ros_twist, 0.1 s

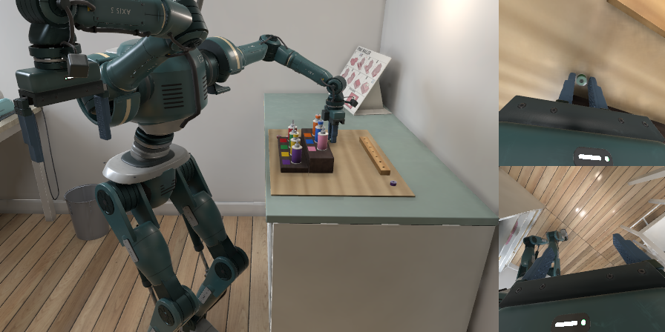R 340 -486 338, 0 0 -100, 0 -100 0, 110. L 306 589 22, 0 0 -100, 70 -71 0, 25. Base. Camera 934 -822 568, -54 74 -40, 81 59 0

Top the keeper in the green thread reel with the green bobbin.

right_twist: {linear: {x: 0.000, y: 0.000, z: 0.000}, angular: {x: 0.00, y: 0.00, z: 0.00}}
right_gripper: {position: 0.110}
left_twist: {linear: {x: 0.000, y: 0.000, z: -0.007}, angular: {x: 0.00, y: 0.00, z: 0.00}}
left_gripper: {position: 0.014}
cmd_vel: {linear: {x: 0.000, y: 0.000}, angular: {z: 0.00}}
